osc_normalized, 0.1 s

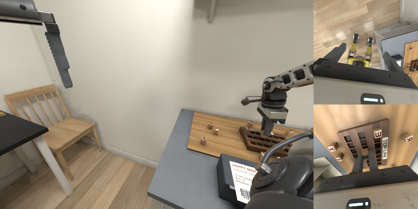R 124 -674 80, -15 -8 -98, 50 -86 0, 17. L 341 5 356, 0 0 -100, 0 -100 0, 110. Base. Camera 112 -57 397, 71 -56 -43, -62 -78 0

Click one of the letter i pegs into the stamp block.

[0.001, -0.001, -0.026, 0.000, 0.000, 0.000, 0.84, 0.000, 0.000, 0.000, 0.000, 0.000, 0.000, -1.00, 0.000, 0.000, 0.000]
